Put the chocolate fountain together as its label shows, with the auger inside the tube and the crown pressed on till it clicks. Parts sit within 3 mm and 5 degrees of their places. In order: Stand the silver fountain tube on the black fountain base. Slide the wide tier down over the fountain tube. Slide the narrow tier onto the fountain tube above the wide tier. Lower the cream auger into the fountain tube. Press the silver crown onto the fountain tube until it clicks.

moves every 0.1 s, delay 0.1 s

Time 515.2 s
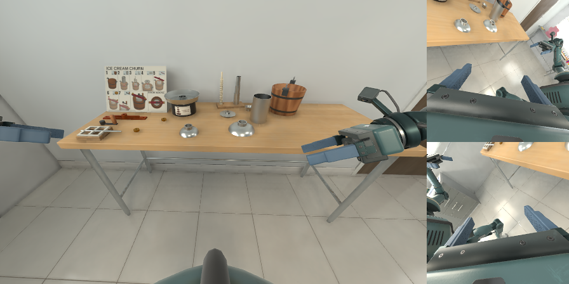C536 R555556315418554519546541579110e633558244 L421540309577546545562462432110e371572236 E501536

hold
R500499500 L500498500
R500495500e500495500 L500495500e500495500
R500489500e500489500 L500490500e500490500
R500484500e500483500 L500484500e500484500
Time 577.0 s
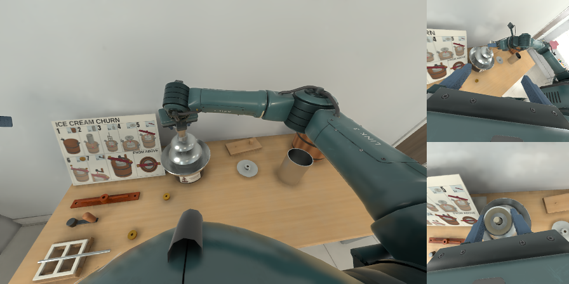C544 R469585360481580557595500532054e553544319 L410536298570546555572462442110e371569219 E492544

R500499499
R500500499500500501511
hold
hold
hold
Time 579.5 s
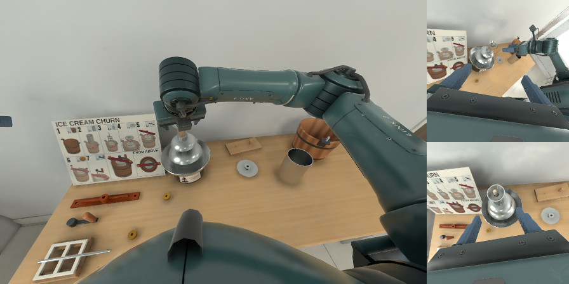C544 R476567339480580557595501532076e560534319 L410536298570546555572462442110e371568219 E492544

done
